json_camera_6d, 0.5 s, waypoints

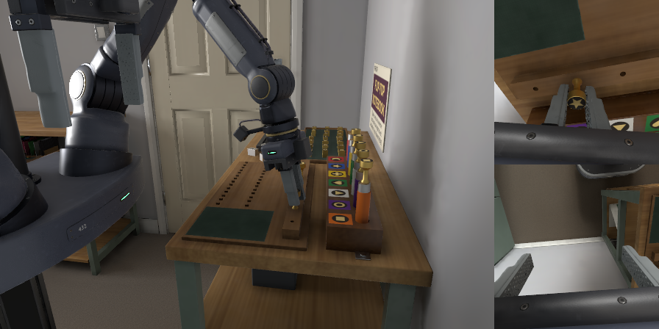R -141 -61 336, 3 95 32, 22 -31 92, 110. L 98 64 691, 23 95 20, 50 -29 81, 19. Base. Camera 1136, -3 -95 -32
{"right": {"position": [-0.141, -0.061, 0.336], "rotation": [-0.976, -0.042, 0.214, 0.216, -0.315, 0.924], "gripper": 0.110}, "left": {"position": [0.098, 0.064, 0.691], "rotation": [-0.833, 0.093, 0.545, 0.501, -0.292, 0.815], "gripper": 0.019}, "base": [0.000, 0.000, 0.000]}

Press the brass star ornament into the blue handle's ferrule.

{"right": {"position": [-0.141, -0.061, 0.336], "rotation": [-0.976, -0.043, 0.213, 0.216, -0.314, 0.924], "gripper": 0.110}, "left": {"position": [0.118, -0.002, 0.696], "rotation": [-0.854, 0.108, 0.509, 0.463, -0.291, 0.837], "gripper": 0.010}, "base": [0.000, 0.000, 0.000]}
